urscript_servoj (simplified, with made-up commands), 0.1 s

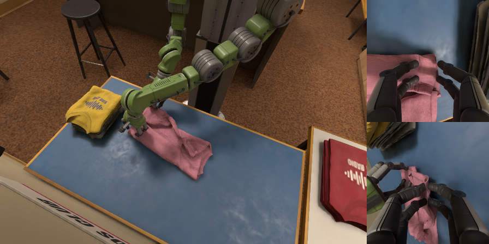R joints -18 -39 35 119 132 106 -8, 408 -155 891, 51 -9 -86, -84 15 -52, 0, tips 18 -8 145, 18 7 144, -18 7 144, -18 -9 144. L joints -36 38 25 26 160 100 -95, 535 -195 842, -3 -20 -98, -17 -96 20, 37, tips 19 27 147, 18 -26 146, -18 -26 146, -18 26 147. Torso joints 722. Base. Camera 861 155 1615, -50 -17 -85, -41 91 6
right: servoj([-0.3136, -0.6803, 0.6139, 2.0831, 2.3116, 1.8492, -0.1467])
right: rq_move(255)
right: set_thumb([0.018, -0.008, 0.145])
right: set_index([0.018, 0.007, 0.144])
right: set_middle([-0.018, 0.007, 0.144])
right: set_ring([-0.018, -0.009, 0.144])
left: servoj([-0.6369, 0.6675, 0.4290, 0.4526, 2.7863, 1.7455, -1.6549])
left: rq_move(181)
left: set_thumb([0.019, 0.027, 0.147])
left: set_index([0.018, -0.026, 0.146])
left: set_middle([-0.018, -0.026, 0.146])
left: set_ring([-0.018, 0.026, 0.147])
set_torso([0.722])
set_base([0.000, 0.000, 0.0000])

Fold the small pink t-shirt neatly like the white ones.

right: servoj([-0.3210, -0.6897, 0.6216, 2.0998, 2.3003, 1.8572, -0.1472])
right: set_thumb([0.019, 0.014, 0.132])
right: set_index([0.018, -0.023, 0.125])
right: set_middle([-0.018, -0.024, 0.124])
right: set_ring([-0.018, 0.023, 0.124])
left: servoj([-0.6347, 0.6710, 0.4151, 0.4494, 2.8000, 1.7313, -1.6551])
left: rq_move(174)
left: set_index([0.018, -0.029, 0.147])
left: set_middle([-0.018, -0.027, 0.147])
left: set_ring([-0.018, 0.027, 0.147])
set_base([0.000, 0.000, -0.0001])
